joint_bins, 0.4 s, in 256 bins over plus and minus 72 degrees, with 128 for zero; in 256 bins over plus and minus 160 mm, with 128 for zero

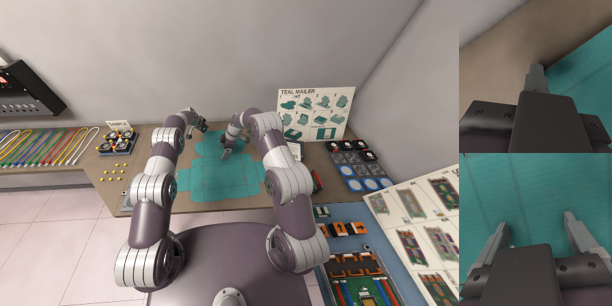R joints -11 52 13 68 27 47 -98, 558 -18 869, 0 34 -94, 100 0 0, 87. L joints -5 66 7 45 20 35 -53, 724 88 888, 46 -23 -86, -67 -73 -16, 0. Torso joints 675. Base. Head -5 52. Camera 17 -5 1544, 61 -5 -79, -9 -100 0

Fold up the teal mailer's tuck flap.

128 128 128 128 128 128 128 236 129 131 127 125 128 130 127 0 128 128 128 128 128 128
